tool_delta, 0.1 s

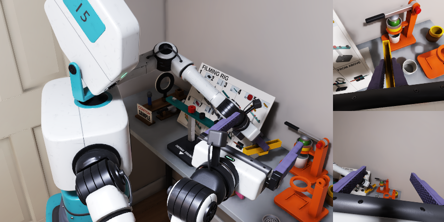R 191 434 611, 61 7 79, 78 11 -62, 128. L 345 838 1104, 59 76 26, 41 0 -91, 20. Base. Camera 976, -1 53 85, 100 2 0

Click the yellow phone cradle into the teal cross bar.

R500500500500500500500 L526475454486490520480 B500500500
